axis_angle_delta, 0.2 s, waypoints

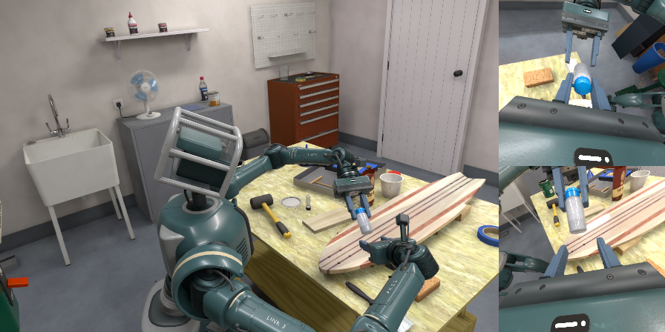R 504 -78 191, -7 92 -39, 100 8 0, 55. L 498 5 233, 0 -82 -57, -100 1 -1, 32. Base. Camera 129 -836 794, 5 92 -39, 99 -9 -8

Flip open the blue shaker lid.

right position: -0.3 1.6 2.0; rotation: 0.45 0.09 -0.89 4.5
left position: 0.0 -0.1 0.0; rotation: 0.07 0.89 -0.44 0.8; gripper: 2.7
base: 0.0 0.0 0.0
